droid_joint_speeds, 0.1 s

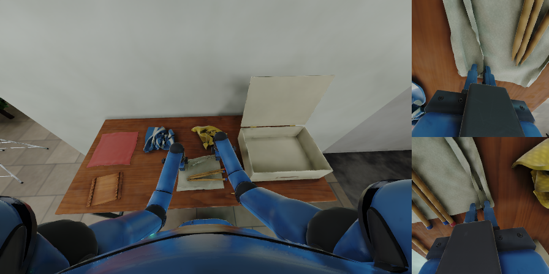R joints -13 21 69 0 -90 -77, 550 -103 20, 0 0 -100, 100 1 0, 19. L joints -11 9 85 0 -95 -78, 485 134 17, 0 0 -100, -100 0 0, 17. Torso joints 740. Base. Camera 104 -3 858, 60 -2 -80, -4 -100 0

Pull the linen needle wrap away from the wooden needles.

[0.00, 0.00, 0.00, 0.00, 0.00, 0.00, 0.79, 0.00, -0.01, 0.03, 0.00, -0.01, 0.00, 0.82, 0.000, 0.000, 0.000, 0.00]
